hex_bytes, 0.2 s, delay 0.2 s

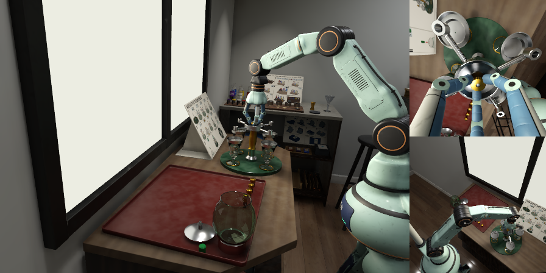R 249 354 1344, 0 100 0, 87 0 -49, 20, tips 0 -18 146, 16 9 146, -17 8 147. Base. Camera 562, 1 31 95, 100 -4 0

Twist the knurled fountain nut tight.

8008008007FE819812F5D800800800800800800800800800800800800
